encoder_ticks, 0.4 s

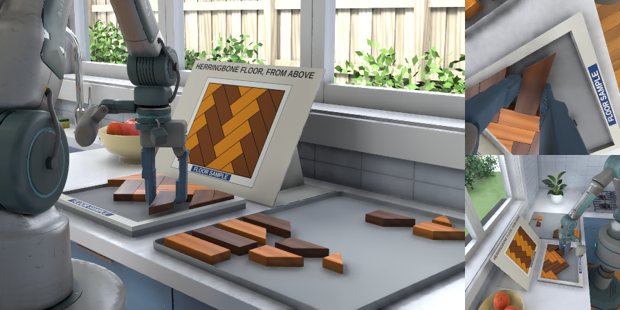R joints -45 26 116 1 38 -14, 364 340 37, -1 1 -100, -85 53 1, 38. Torso joints 196. Base. Camera -115 -853 379, 47 86 -20, 88 -48 -1
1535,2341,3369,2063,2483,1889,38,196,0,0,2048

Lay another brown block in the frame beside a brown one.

1536,2348,3374,2063,2469,1888,35,196,0,0,2048
